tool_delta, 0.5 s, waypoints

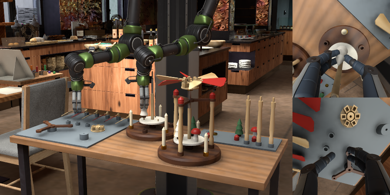R -333 440 1837, 0 100 -7, 6 -7 -100, 29, tips 0 -24 146, 12 22 147, -12 22 146. L -16 409 1765, 1 99 -11, -11 11 99, 9, tips 0 14 144, 12 -12 146, -12 -13 146. Base. Camera 539, 0 21 98, 100 1 0

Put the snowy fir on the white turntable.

R500500500t500500500i500500500m500500500 L500501512500500500491t500488495i500510496m500512495 B500500500
